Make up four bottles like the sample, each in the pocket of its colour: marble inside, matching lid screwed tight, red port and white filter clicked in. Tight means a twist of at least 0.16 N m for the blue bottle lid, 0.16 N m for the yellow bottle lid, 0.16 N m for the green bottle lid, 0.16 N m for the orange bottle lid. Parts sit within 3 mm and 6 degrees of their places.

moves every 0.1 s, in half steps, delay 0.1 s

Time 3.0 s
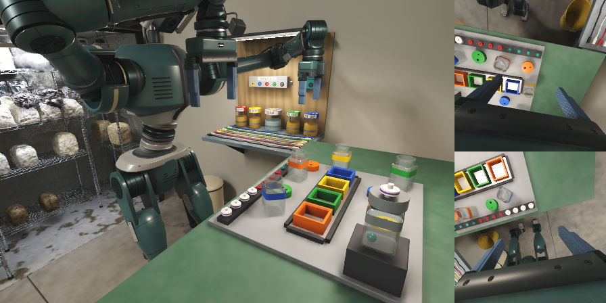C520 R491523394500600500437500423110e426483358 L567536470499600501562500578110e551499541

hold
B500500497
B499501490
B498502480
B496503469
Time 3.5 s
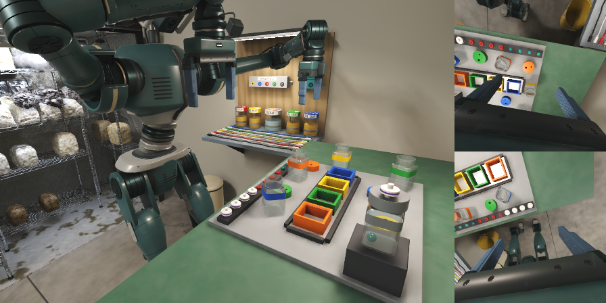C520 R487523393500600500434499425110e423483359 L566536466499600501565500576110e552499538

B495503458
B495504449
B494505441
B493506434
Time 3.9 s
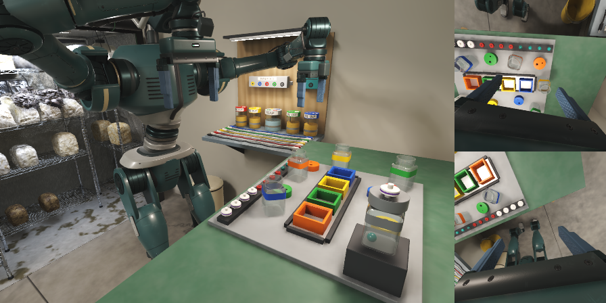C520 R475523388500600500425500434110e405483364 L562536451500600501574500567110e558499523

B493506428
B492507423
B492507419
B491507417
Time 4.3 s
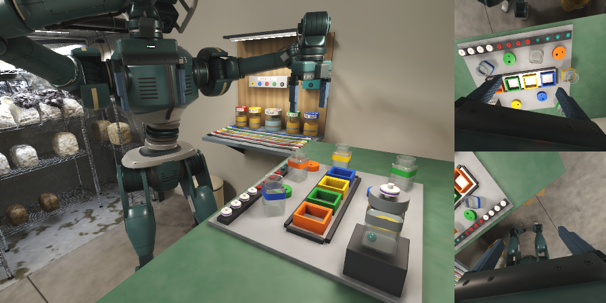C520 R453523385500600500412500452110e380483377 L552536427500600501587500549110e564499499

B492507416
B492507417
B492507420
B492507423
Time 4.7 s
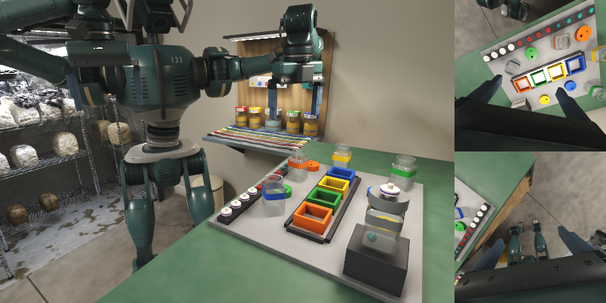C520 R429523388500600500403500475110e356483397 L535536405500600501596500527110e564499471

B492506427
B493505434
B494505441
B495505449
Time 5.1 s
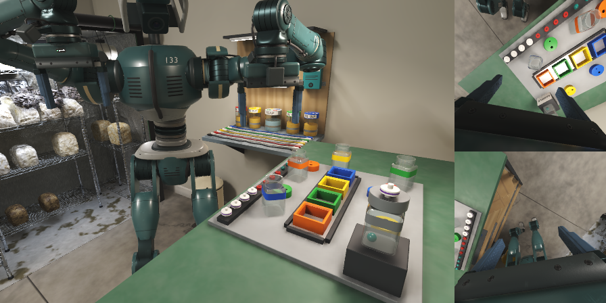C520 R410523394500600500400500494110e340483418 L518536390500600501600500507110e559499449

B496504458
B497502468
B498501478
B498501488
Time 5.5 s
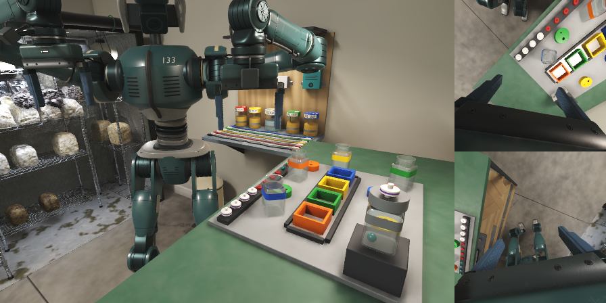C520 R401523398500600500400500504110e334483429 L508536383500600501600500497110e555499439

hold
hold
hold
hold
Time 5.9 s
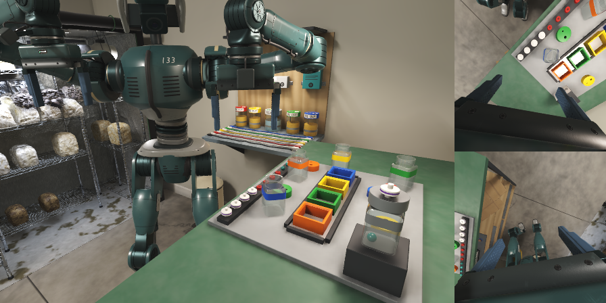C520 R400523399500600500400500505110e333483430 L507536383500600501600500497110e554499438

hold
hold
L509514505500482500460
L517530511498460501460
L530554521498432501460
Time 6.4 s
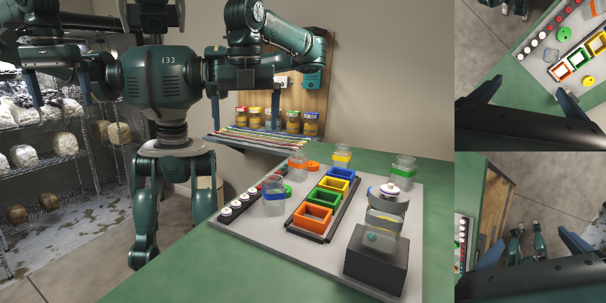C520 R400523399500600500400500505110e333483430 L509539384500600500600500510099e556500440

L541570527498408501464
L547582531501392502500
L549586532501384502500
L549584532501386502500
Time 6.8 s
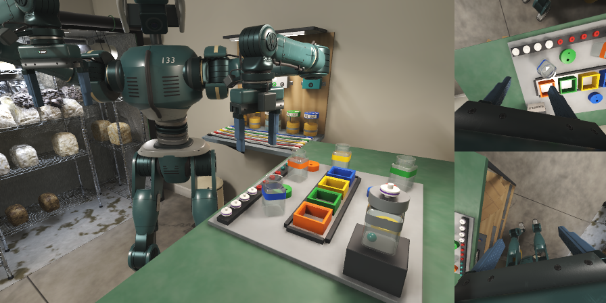C520 R400523399500600500400500505110e333483430 L518555390500600500568500574063e562506450

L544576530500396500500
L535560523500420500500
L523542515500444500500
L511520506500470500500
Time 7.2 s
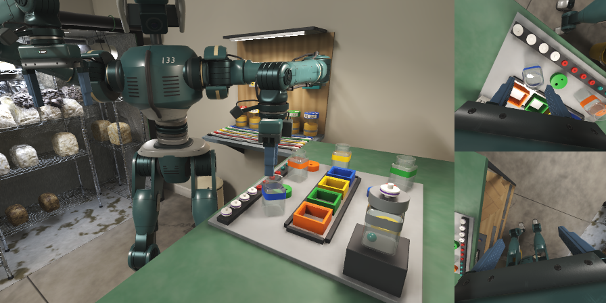C520 R400523399500600500400500505110e333483430 L525568395500600500514500599063e566510458

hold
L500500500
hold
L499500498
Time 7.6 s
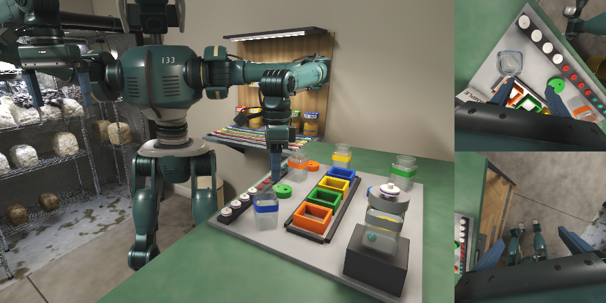C520 R400523399500600500400500505110e333483430 L526569396500600500509500600063e566510459

Re500500500 L493496488500496500500e495490487
L485492474501490502500
L478490455500484500500
L473494446500480500500
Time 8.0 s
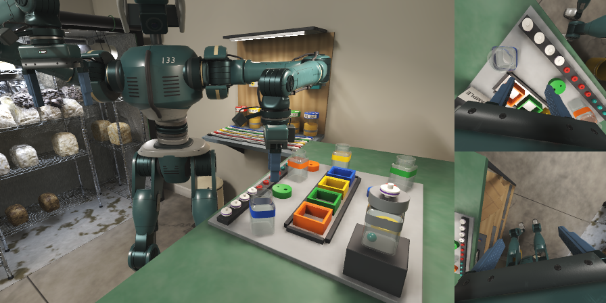C520 R400523399500600500400500505110e333483430 L524568392500600500505500600063e564509453

L475504454500482500500
L484512470500486500500
L495512487
hold
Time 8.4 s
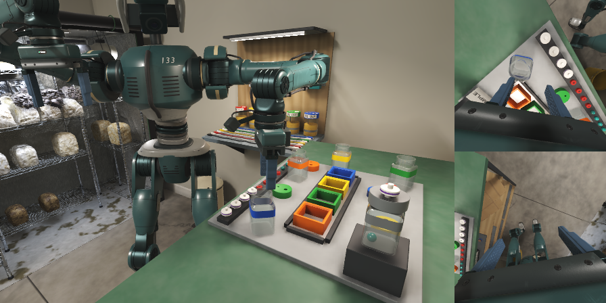C520 R400523399499600500400499505110e333483430 L520569384500600501493500600063e560509446

hold
L500500500
L499500498
L494500490
L488498481500498500500
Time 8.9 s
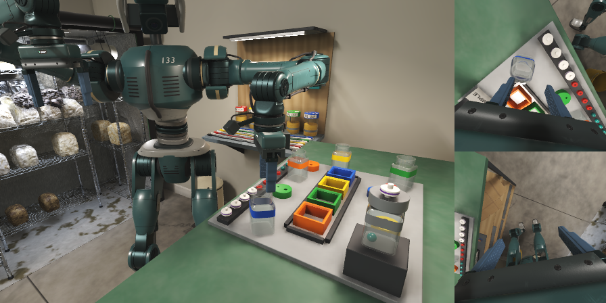C520 R401523399500600500400499505110e333483430 L519570383500600500493500600063e560509445

L484498476
L484500476
L490500485
hold
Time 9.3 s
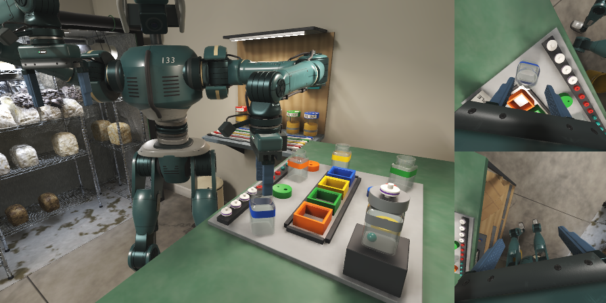C520 R400523399500600500400500505110e333483430 L517569378500600500492500600063e557509441

hold
L500500500
L500504500
L500516496
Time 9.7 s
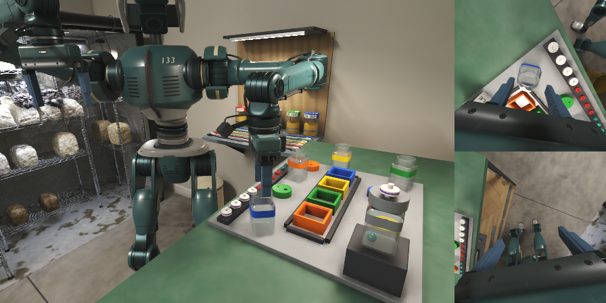C520 R400523399500600500400500505110e333483430 L516570378500600500492500600063e557509441

L502530493
L500530496
L500522500
L500510500
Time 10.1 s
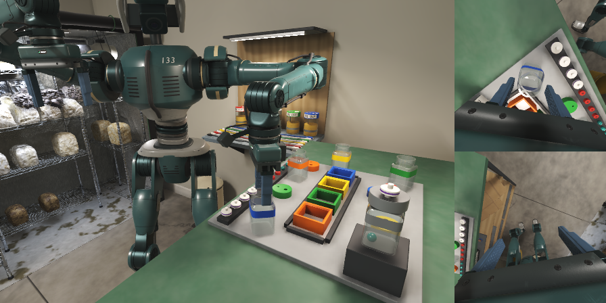C520 R400523399500600500400500505110e333483430 L517575378500600500492500600063e557511440

L500506500498500501477
hold
hold
hold
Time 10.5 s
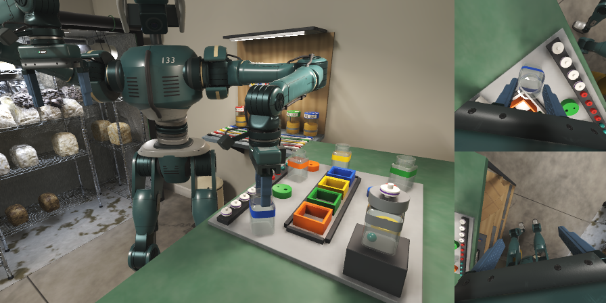C520 R400523399500600500400500505110e333483430 L517576378500600500492500600047e557511440

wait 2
L500496500
L503480503500504500500
L510462509500508500500
L531444524500514500500
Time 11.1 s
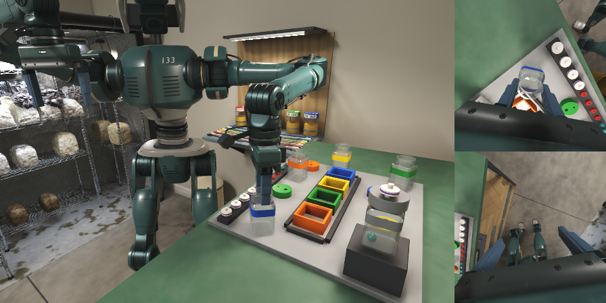C520 R400523399500600500400500505110e333483430 L517572378500600500495500600046e558510442

L554438543500520500500
L576446563502524499500
L589460573502524499500
L595474577502524499500
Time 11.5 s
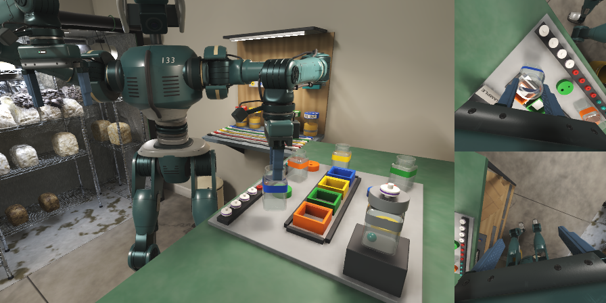C520 R400523399500600500400500505110e333483430 L529562388500600500508500600046e565508457

L595484579500526500500
L595492579500526500500
L595496579501526497500
L595500579501526497500
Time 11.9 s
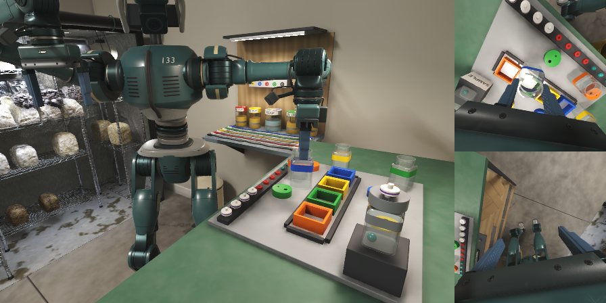C520 R400523399500600500400500505110e333483430 L549558404500600500526501596046e570510479

L595504579502526499500e495516592
L597506578500524500500e491520587
L595510579500526500500e488520578
L591512574499526498500
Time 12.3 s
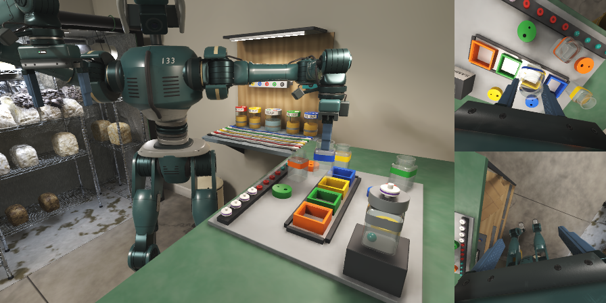C520 R400523399500600500400500505110e333483430 L569559421499600499543501590046e568514498

L583516569501522497500
L565516552501518497500
L544514534502512499500
L522510517500506500500
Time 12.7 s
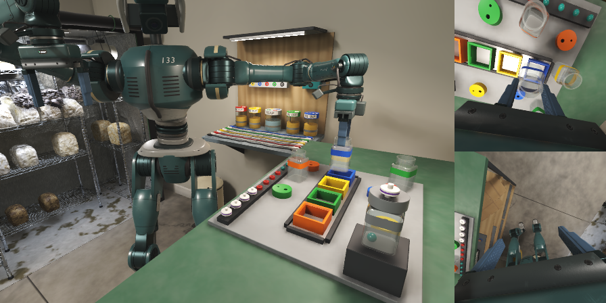C520 R400523399500600500400500505110e333483430 L585562434500600500556500583046e566514507

L507504506500502500500
hold
hold
L497506499
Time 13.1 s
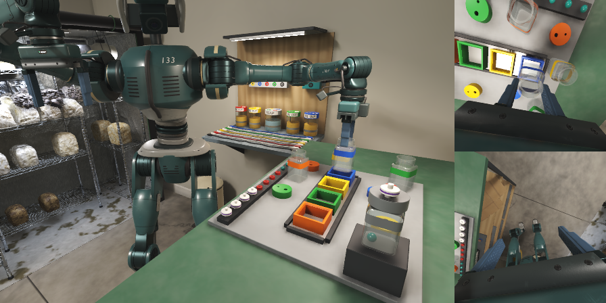C520 R400523399500600500400500505110e333483430 L587563435500600500558500582046e566514507

L496512501
L496520501
L499524503
L500532500e499506503
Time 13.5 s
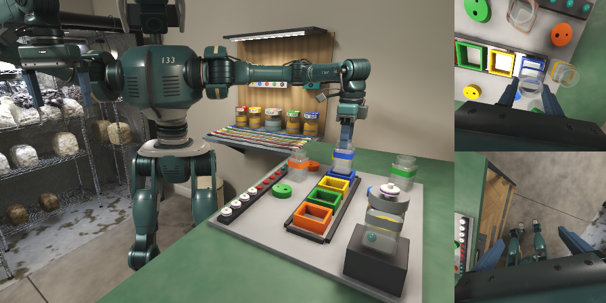C520 R400523399500600500400500505110e333483430 L586566436500600500558500582046e566514508

L500536500e499508503
L500530500
L500518500
L500508500
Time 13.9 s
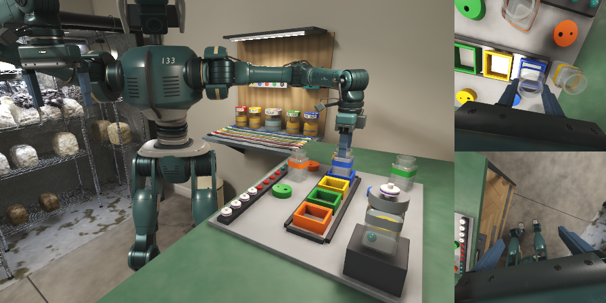C520 R400523399500600500400500505110e333483430 L586573436500600500558500582046e566515508

hold
L500502500
hold
L500502500500500500513
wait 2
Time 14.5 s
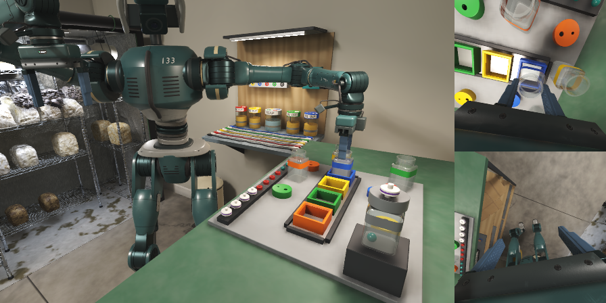C520 R400523399500600500400500505110e333483430 L586574436500600500558500582054e566515508

hold
L500496500500500500504
L500484500
L500470500
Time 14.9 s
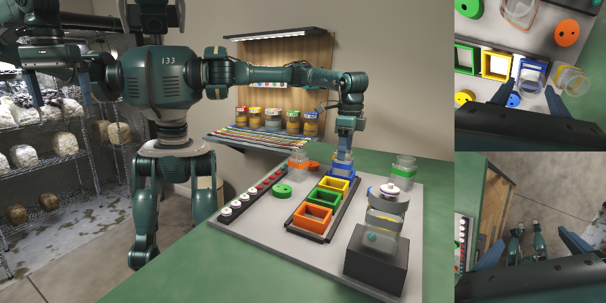C520 R400523399500600500400500505110e333483430 L586573436500600500558500582063e566515508

L502464506500498500500
L504464511500492500500
L508472520500470500500
L512482530500446500500e492508518
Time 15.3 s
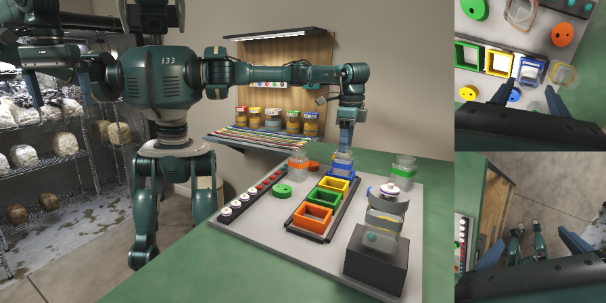C520 R400523399500600500400500505110e333483430 L587566437500600500554500584063e565515509

L516490541500420500500e488512529
L519494548500404500500e484508536
L521500554501396502500e482510537
L521504554501396502500e480510538
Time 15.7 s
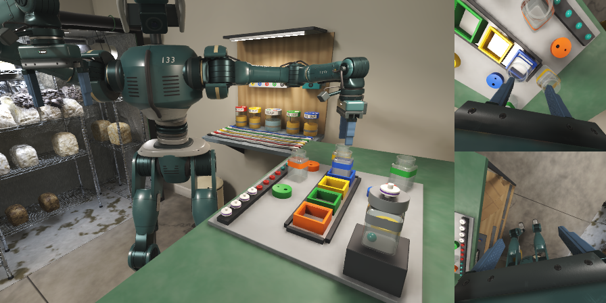C520 R400523399500600500400500505110e333483430 L591564448500600500488500599063e562517516

L518514547500402500500e483506533
L515524539500410500500e485506527
L509524524500430500500e489508517
L504520511500454500500
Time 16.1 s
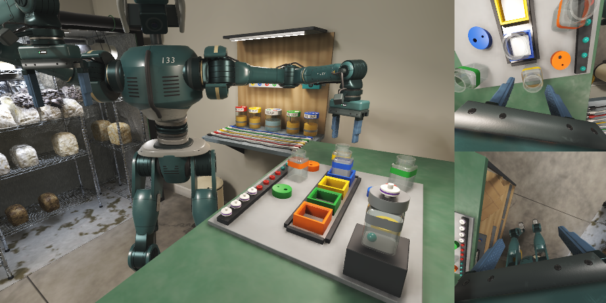C520 R400523399500600500400500505110e333483430 L594567455500600500435500576063e559518522

L503512501500476500500
hold
L500500500
hold
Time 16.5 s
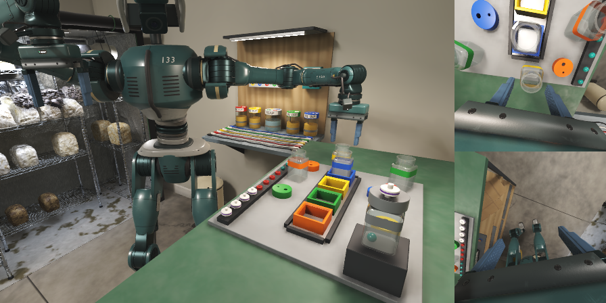C520 R400523399500600500400500505110e333483430 L594569456500600500424500565063e559518522

L498502501
L499518503
L497532503
L499532503
L499520503
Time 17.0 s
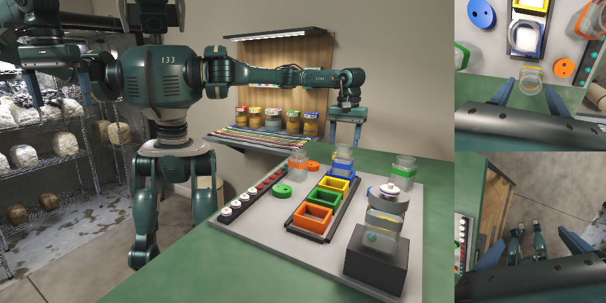C520 R400523399500600500400500505110e333483430 L594574457500600501424500565063e558519522

L500510500
L500506500498500501477
hold
L500500500
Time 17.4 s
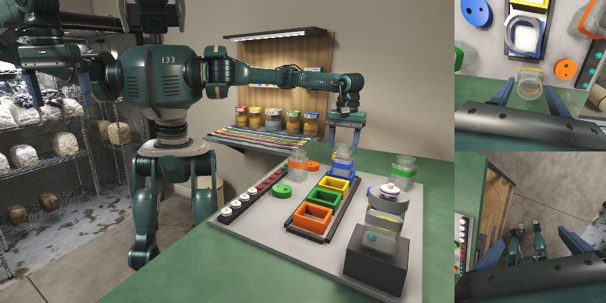C520 R400523399500600500400500505110e333483430 L594576457500600500424500565058e558519523

hold
hold
hold
L500496500
L500480500e500504500
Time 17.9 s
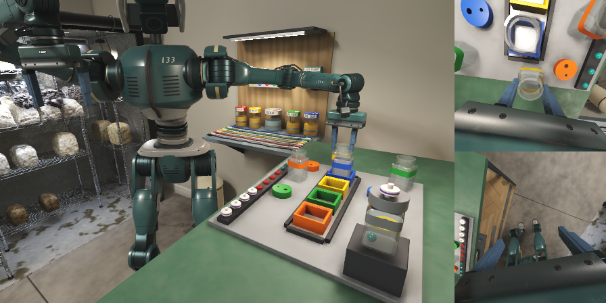C520 R400523399500600500400500505110e333483430 L594576457500600500424500565046e558519523

L500458500
L500428500
L497404499
L490392485e512444487
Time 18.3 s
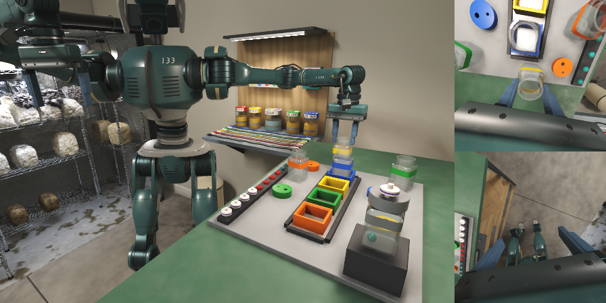C520 R400523399500600500400500505110e333483430 L594562456500600499424500565046e559517522

Re502498499 L482392464e516416474
L468412435e521418455
L456438414e525446439
L447466398e528468424
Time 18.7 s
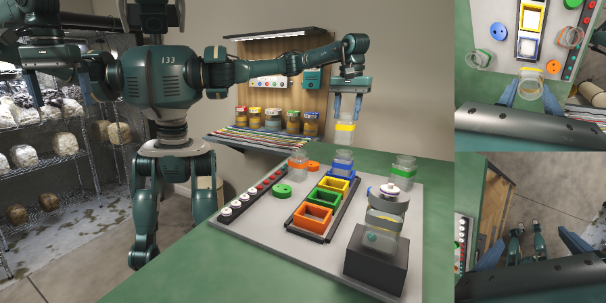C520 R400523399499600500400499505110e333483430 L587543444500600500424500565046e563502514

L446494395
L446524396
L450550406
L461574429
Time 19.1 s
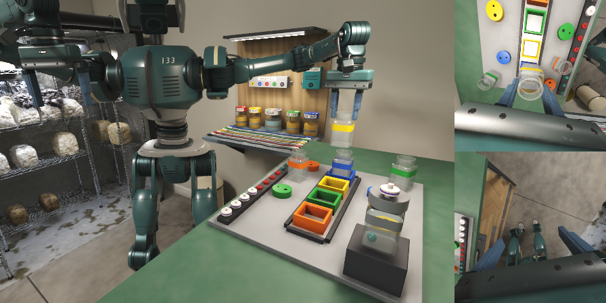C520 R400523399499600500400499505110e333483430 L578545425500600500424500565046e568502497

L475586454
L489576478500502500500
L497556493
L500530500
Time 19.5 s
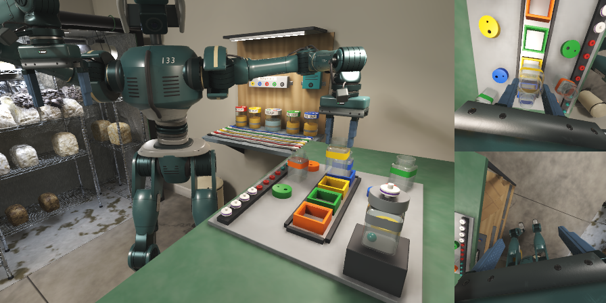C520 R401523399500600500400499505110e333483430 L573562417500600500425500566046e569504492

hold
hold
hold
hold
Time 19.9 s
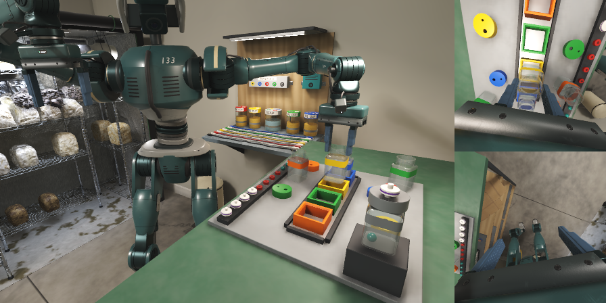C520 R400523399500600500400500505110e333483430 L573563417500600500425500566046e569503492

L501506502500498500500
L501514502
L501522502
L500524500
L500530500
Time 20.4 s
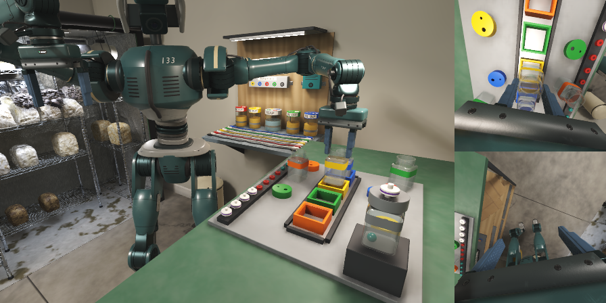C520 R400523399500600500400500505110e333483430 L573567417500600500424500565046e569503492

L500536500
L500530500
L500520500
L498510501
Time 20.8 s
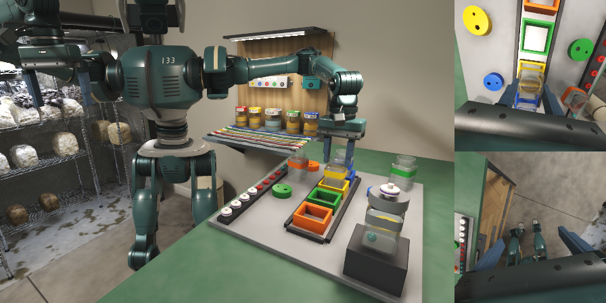C520 R400523399500600500400500505110e333483430 L573573417500600500424500565046e569504491

hold
hold
L500500500500500500513
hold
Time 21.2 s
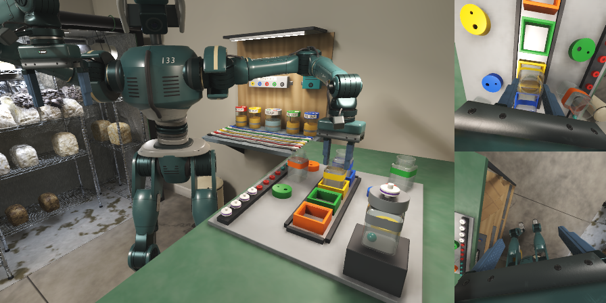C520 R400523399500600500400500505110e333483430 L573574417500600500424500565046e569504491

hold
hold
L500490500500500500504
L500474500
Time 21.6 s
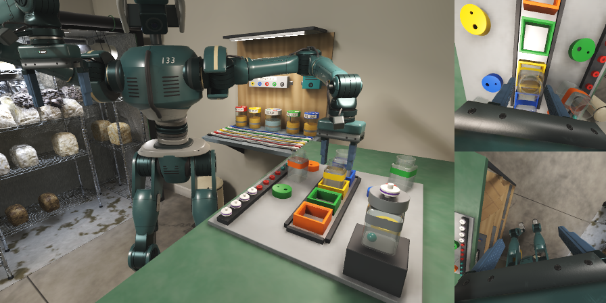C520 R400523399500600500400500505110e333483430 L573573418500600500424500565063e569503491

L511458500500498500500
L529448504500492500500e499502509
L557450508500474500500e499504509
L586464511500450500500e500504504
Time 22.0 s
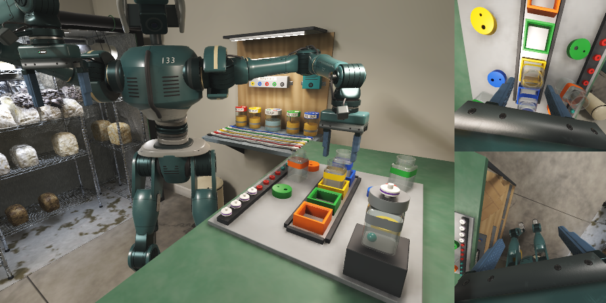C520 R400523399500600500400500505110e333483430 L579564418500600500419500559063e569504492

L606484514501430502500
L613502514501424502500
L613514514500422500500
L611520514499422498500
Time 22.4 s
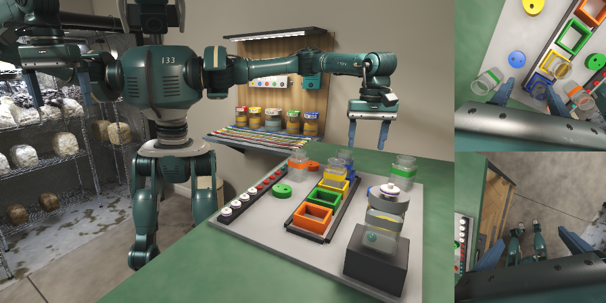C520 R400523399500600500400500505110e333483430 L599562421499600500402499518063e569505489

L606526514500424500500
L601528512500428500500
L585528509502440499500
L563522507501456497500
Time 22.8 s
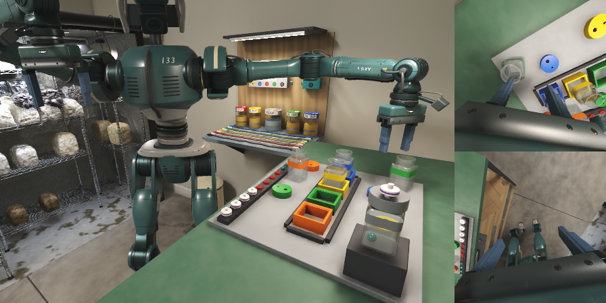C520 R400523399500600500400500505110e333483430 L620567424499600500406499465063e570510477

L536514505501474497500
L515506500
L504502499499498498500
hold
